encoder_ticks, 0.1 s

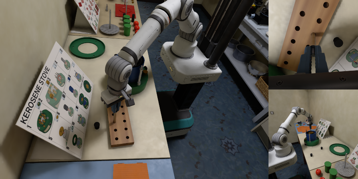R joints -39 50 65 0 65 105, 586 432 128, 0 -1 -100, 91 42 0, 7. Torso joints 474. Base. Camera 683 846 722, -25 -63 -73, -96 23 13
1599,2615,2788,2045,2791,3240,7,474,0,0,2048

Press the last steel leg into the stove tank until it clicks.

1599,2605,2778,2045,2811,3240,0,474,0,0,2048
